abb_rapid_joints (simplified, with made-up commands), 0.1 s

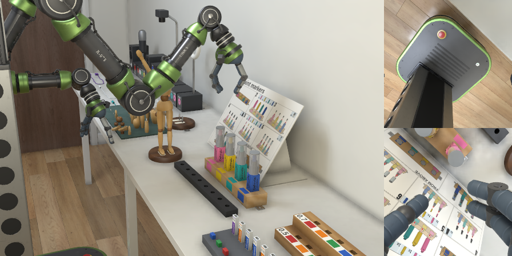R joints -2 29 110 -28 -106 -151, 602 -248 296, 0 0 -100, -74 67 1, 39, tips 0 -29 145, 12 28 146, -12 27 146. L joints -2 -43 132 34 -67 119, 236 160 32, 0 0 -100, 57 -82 0, 126, tips 0 75 145, 12 -74 147, -12 -74 147. Torso joints 617. Base. Camera -85 -1582 697, 36 87 -34, 92 -38 1
T_ROB_R: MoveAbsJ [-2.3,28.9,109.7,-27.5,-105.8,-151.3], v10, fine, tool0;
T_ROB_R: g_MoveTo 39.1;
T_ROB_R: Set_thumb [0.0,-28.7,145.3];
T_ROB_R: Set_index [11.5,27.6,146.4];
T_ROB_R: Set_middle [-11.5,27.4,146.2];
T_ROB_L: MoveAbsJ [-1.6,-42.8,132.0,34.0,-67.0,119.1], v10, fine, tool0;
T_ROB_L: g_MoveTo 126.1;
T_ROB_L: Set_thumb [0.0,75.2,145.4];
T_ROB_L: Set_index [11.5,-74.1,146.5];
T_ROB_L: Set_middle [-11.5,-74.1,146.5];
Set_torso [616.7];
Set_base [0.0,0.0,0.0];

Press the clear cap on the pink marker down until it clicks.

T_ROB_R: MoveAbsJ [-2.2,29.3,109.5,-27.6,-106.0,-151.4], v30, fine, tool0;
T_ROB_R: g_MoveTo 39.4;
T_ROB_R: Set_thumb [0.0,-29.7,146.0];
T_ROB_R: Set_index [11.5,27.4,146.3];
T_ROB_R: Set_middle [-11.5,27.5,146.1];
Set_base [0.0,-0.1,0.0];
